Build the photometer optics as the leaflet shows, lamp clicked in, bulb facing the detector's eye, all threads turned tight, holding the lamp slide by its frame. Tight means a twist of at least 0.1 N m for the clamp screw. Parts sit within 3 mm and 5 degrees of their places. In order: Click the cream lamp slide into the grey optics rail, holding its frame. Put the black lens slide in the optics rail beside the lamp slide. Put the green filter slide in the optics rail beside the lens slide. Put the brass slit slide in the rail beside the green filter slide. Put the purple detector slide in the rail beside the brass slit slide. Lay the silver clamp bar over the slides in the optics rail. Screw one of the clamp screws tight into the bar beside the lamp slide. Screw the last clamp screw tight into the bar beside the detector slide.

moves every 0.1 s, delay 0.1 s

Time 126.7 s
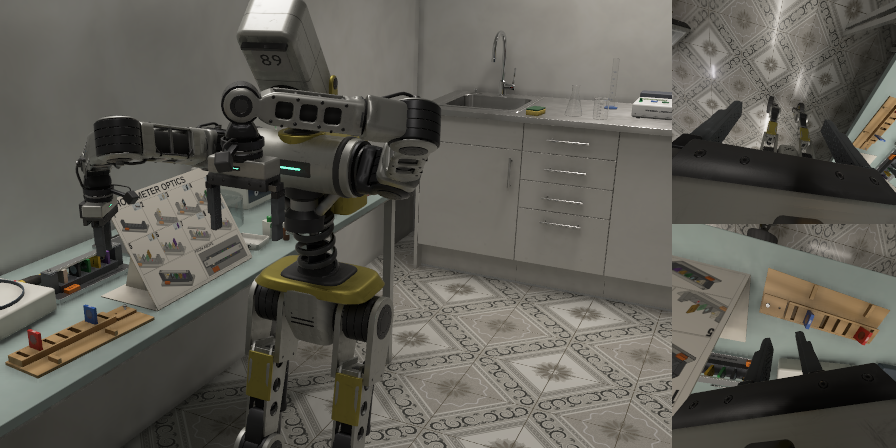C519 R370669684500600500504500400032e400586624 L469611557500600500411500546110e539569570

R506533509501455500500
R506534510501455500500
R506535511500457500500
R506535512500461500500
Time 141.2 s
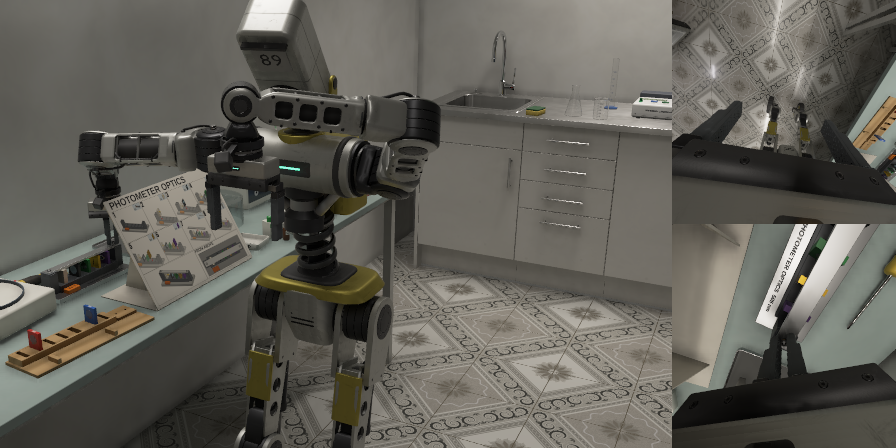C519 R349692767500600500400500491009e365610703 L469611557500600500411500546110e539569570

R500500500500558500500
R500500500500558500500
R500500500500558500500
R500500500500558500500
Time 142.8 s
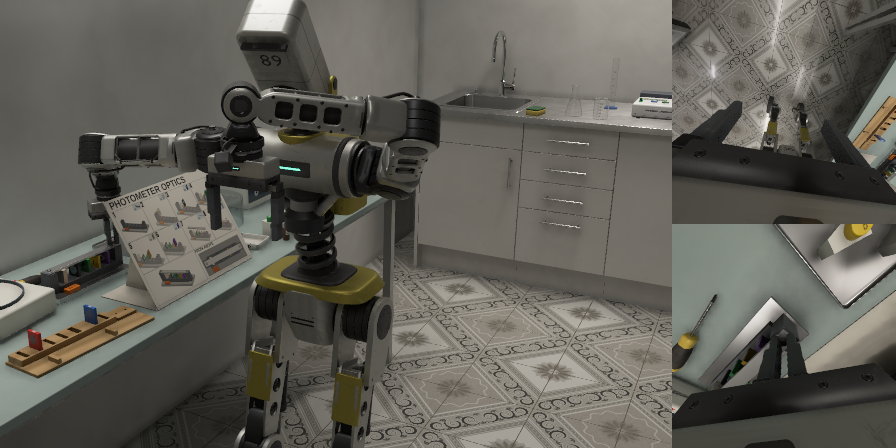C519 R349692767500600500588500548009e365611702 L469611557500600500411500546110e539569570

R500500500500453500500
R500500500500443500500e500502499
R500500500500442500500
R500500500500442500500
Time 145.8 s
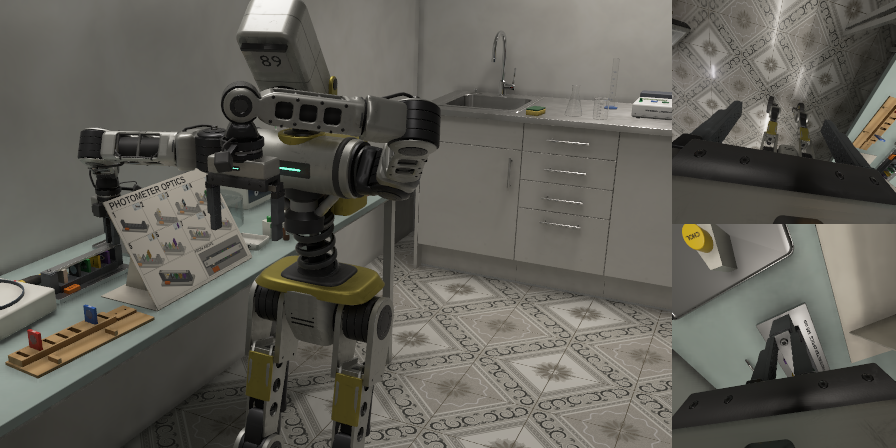C519 R349692767500600500576500435019e365608704 L469611557500600500411500546110e539569570

R500500500500547500500
R500500500500557500500
R500500500500558500500
R500500500500558500500
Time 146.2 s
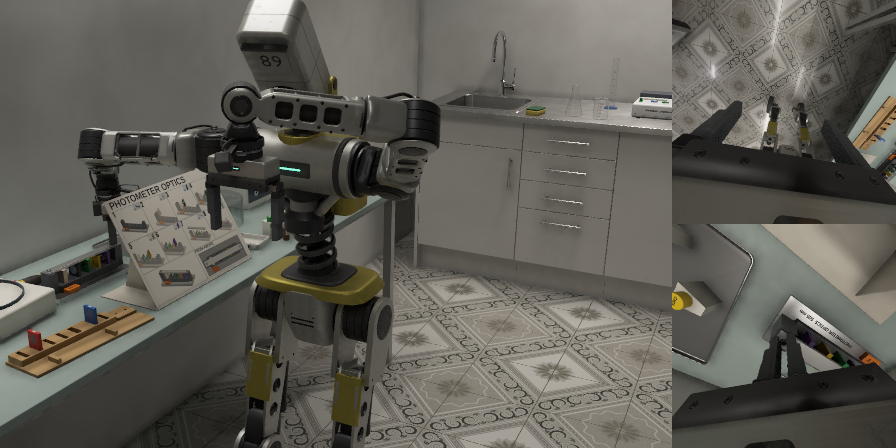C519 R349692767500600500522500402009e365608703 L469611557500600500411500546110e539569570

R500500500500558500500
R500500500500558500500e500504498
R500500500500558500500
R500500500500558500500
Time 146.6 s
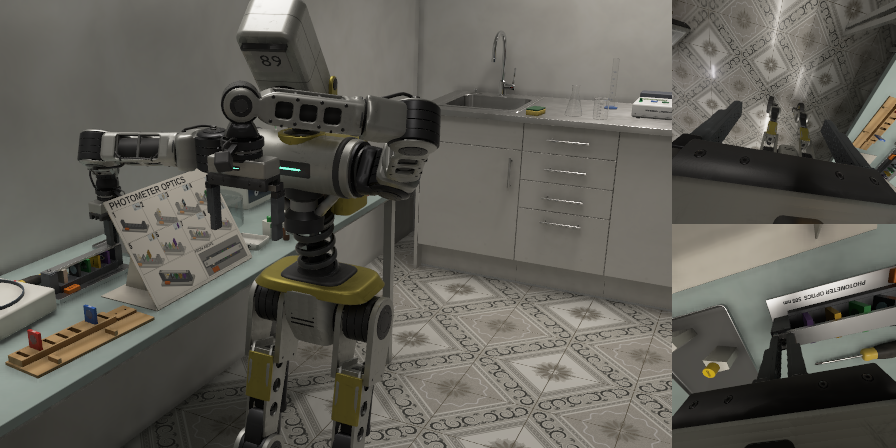C519 R349692767500600500442500419009e365609703 L469611557500600500411500546110e539569570

R500500500500558500500
R500500501500558500500
R500500501500558500500
R500500501500558500500
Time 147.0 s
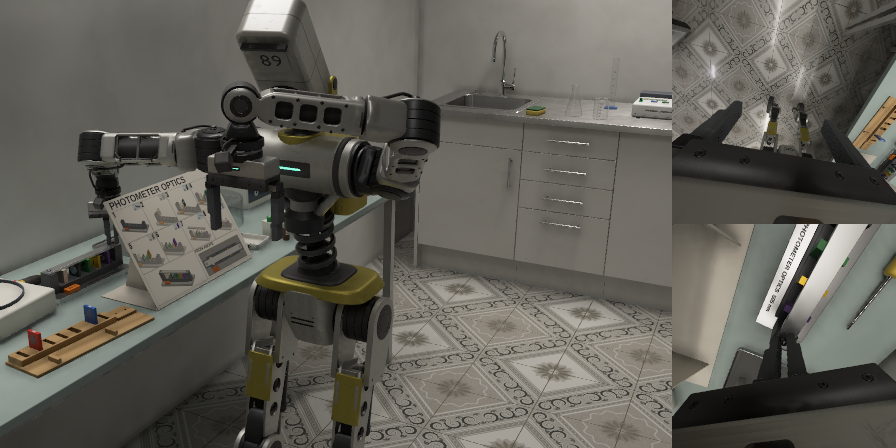C519 R349692767500600500401500490009e365609703 L469611557500600500411500546110e539569570

R500500501500558500500
R500500501500558500500
R500500501500558500500e500505500
R500500501500558500500
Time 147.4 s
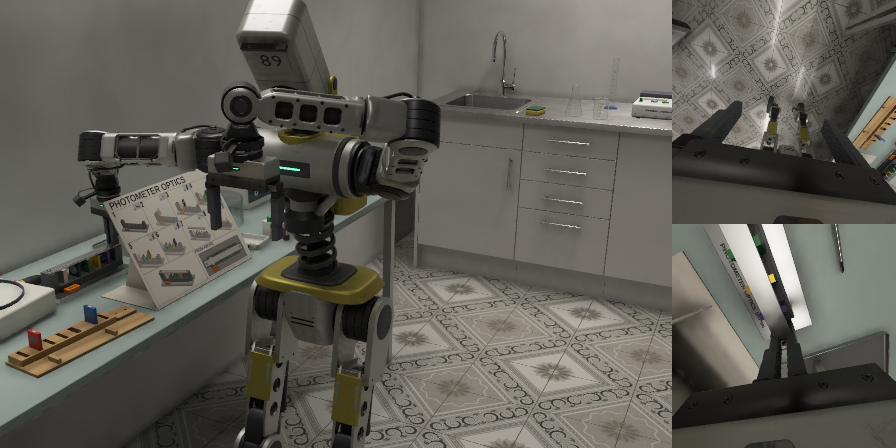C519 R349692767500600500427500568009e365609703 L469611557500600500411500546110e539569570

R500500500500558500500
R500500500500558500500
R500500500500558500500
R500500500500558500500
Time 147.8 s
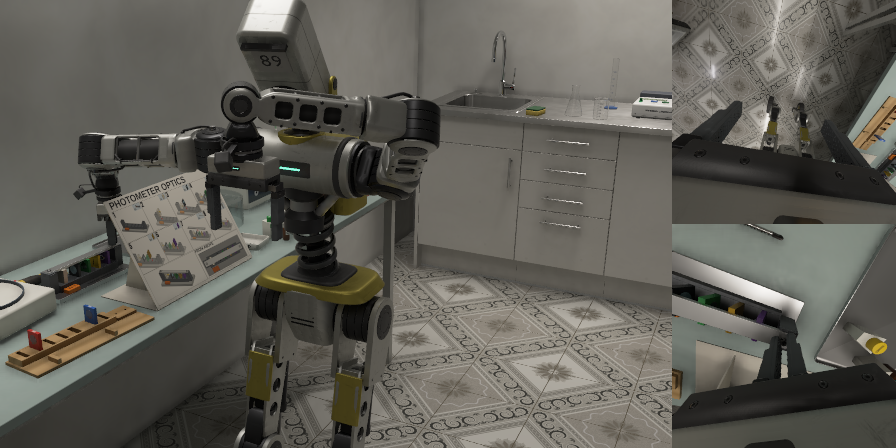C519 R349692767500600500502500600009e365610702 L469611557500600500411500546110e539569570

R500500500500558500500
R500500500500558500500
R500500500500554500500
R500500500500534500500
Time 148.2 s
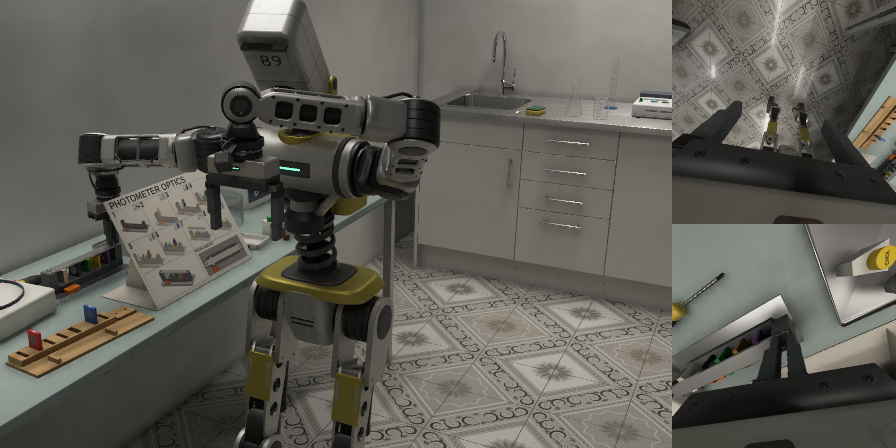C519 R349692767500600500576500565009e365610702 L469611557500600500411500546110e539569570

R500500500500513500500
hold
hold
R500500500500476500510
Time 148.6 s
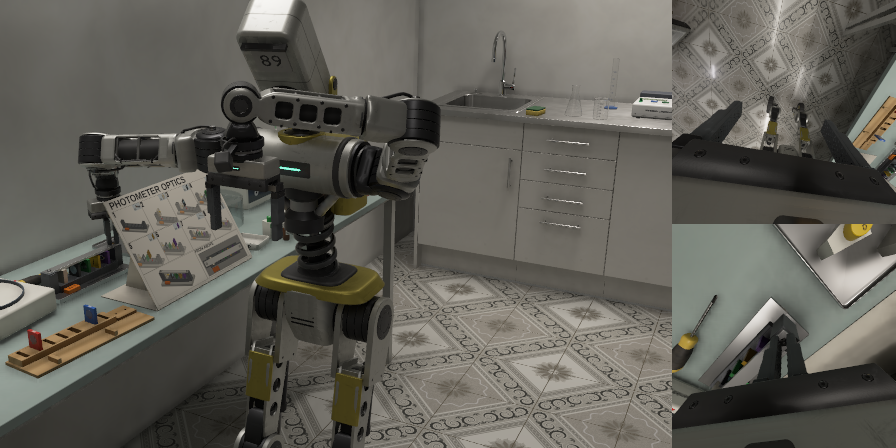C519 R349692768500600500588500548009e365610703 L469611557500600500411500546110e539569570

R500500500500453500500e500502500
R500500500500443500500
R500500500500442500500
R500500499500441500500
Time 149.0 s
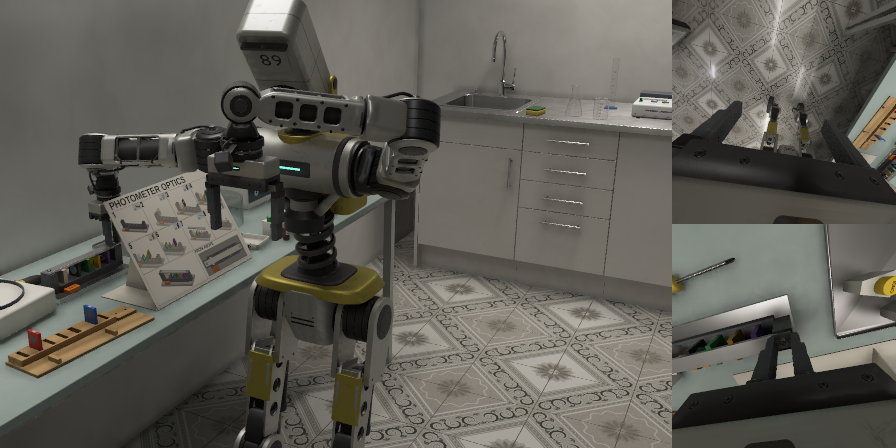C519 R349692767500600500541500591019e365611702 L469611557500600500411500546110e539569570

R500500500500441500500
R500500500500441500500
R500500501500442500500
R501500500501442500500e499502500
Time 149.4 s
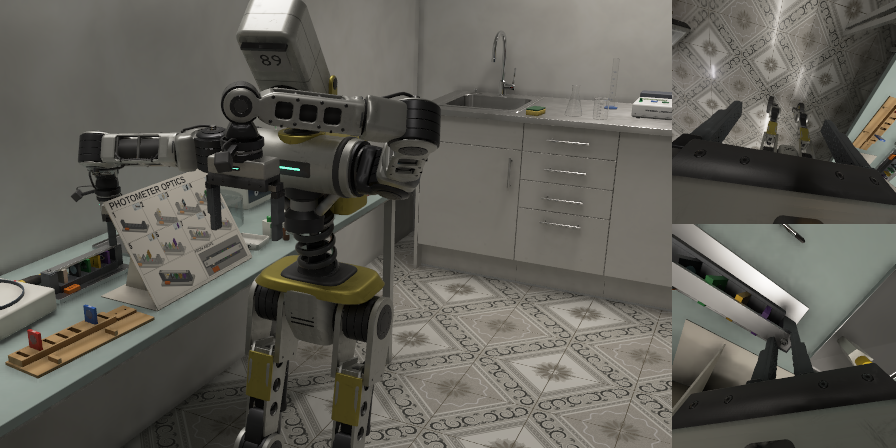C519 R349692767500600500458500591019e365610703 L469611557500600500411500546110e539569570

R500500500500441500500
R500499500500441500500
R500500500500442500500
R500500500500442500500
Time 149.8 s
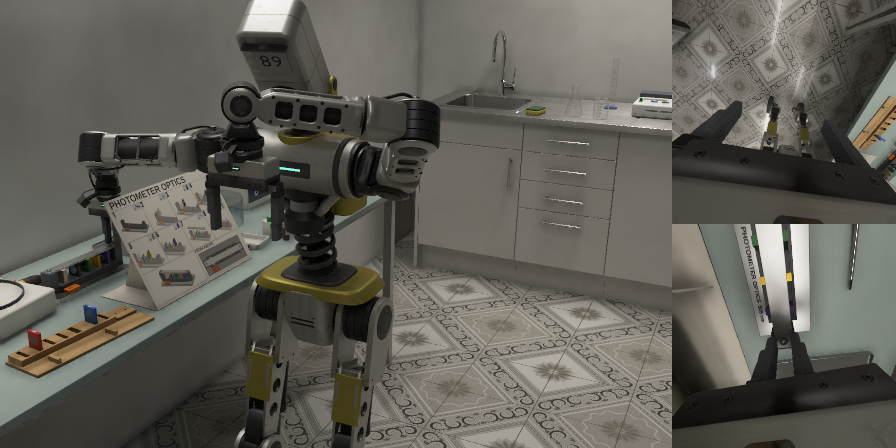C519 R349692767500600500404500528019e365610703 L469611557500600500411500546110e539569570

R500500500500442500500
R500500500500441500500
R500500500500441500500e500503499
R500500500500442500500
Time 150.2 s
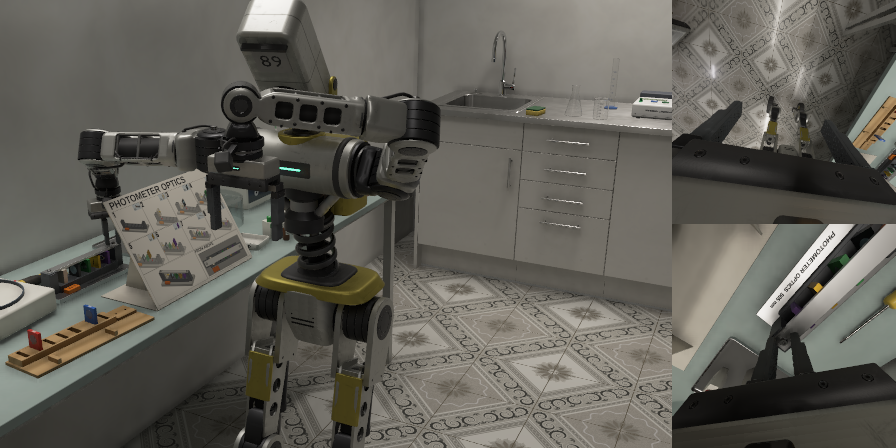C519 R349692767500600500416500446019e365609703 L469611557500600500411500546110e539569570

R500500500500442500500
R500500500500442501500
R500500500500441501500
R500500500500441500500
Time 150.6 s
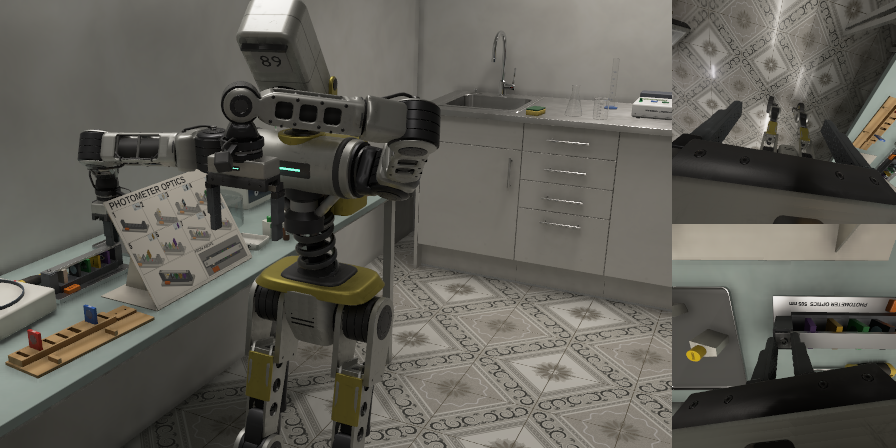C519 R349692767500600500485500401019e365609703 L469611557500600500411500546110e539569570

R501500500500442500500
R500500500500442500500
R500500500501445500500
R500500500501465500500
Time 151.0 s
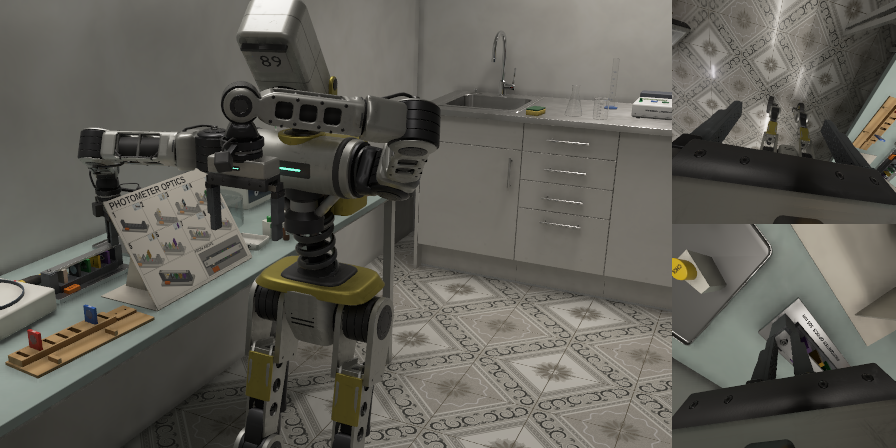C519 R349692767500600500564500424019e365608704 L469611557500600500411500546110e539569570

R500500500500487500500
hold
hold
R500500500500524500481
